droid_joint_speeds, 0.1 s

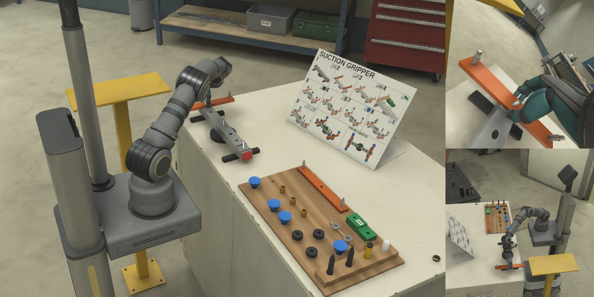R joints -29 51 22 64 16 45 -59, 428 450 965, -2 -1 -100, -1 100 -1, 28, tips 14 18 105, 20 59 105, 5 59 104. Torso joints 576. Base. Camera -215 -1050 1885, 35 74 -57, 90 -43 1

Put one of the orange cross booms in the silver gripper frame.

[0.00, -0.01, 0.00, 0.02, 0.00, -0.01, 0.00, 0.58, 0.000, -0.019, -0.001, 0.000, 0.015, 0.000, 0.000, 0.014, 0.004, 0.000, 0.000, 0.000, 0.00]
